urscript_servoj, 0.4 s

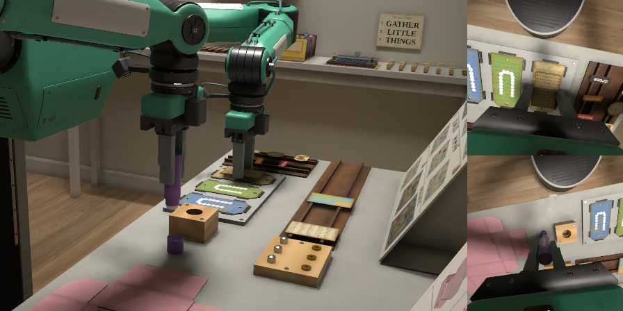R joints 118 56 -115 124 -78 81 -117, 469 -257 116, 0 0 -100, 1 100 0, 23. L joints 92 32 -99 118 87 -82 85, 469 82 24, 0 0 -100, 1 100 0, 49. Torso joints 522. Base. Camera 814 -1004 393, -31 91 -29, 94 33 5
servoj([2.0653, 0.9818, -2.0156, 2.1614, -1.3625, 1.4075, -2.0334]) # right
rq_move(202) # right
servoj([1.6006, 0.5639, -1.7285, 2.0592, 1.5254, -1.4320, 1.4888]) # left
rq_move(142) # left
set_torso([0.522])
set_base([0.000, 0.000, 0.0000])

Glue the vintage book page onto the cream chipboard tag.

rq_move(227) # right
servoj([1.5932, 0.5620, -1.7330, 2.0578, 1.5152, -1.4274, 1.4909]) # left
rq_move(165) # left
set_base([0.000, 0.000, -0.0001])
